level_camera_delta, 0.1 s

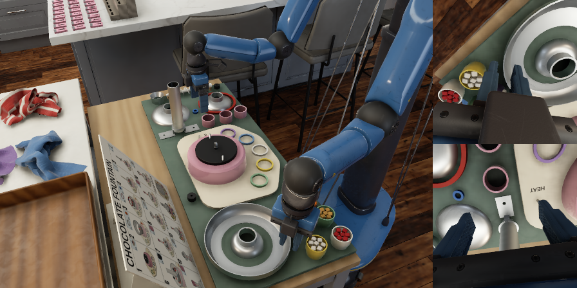R -84 702 1074, 0 100 0, 36 0 -93, 94. L 154 731 500, -1 100 1, -87 -1 49, 22. Base. Camera 835, -2 64 76, 100 3 0

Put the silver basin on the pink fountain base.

R500501500 L500508500 B500500500
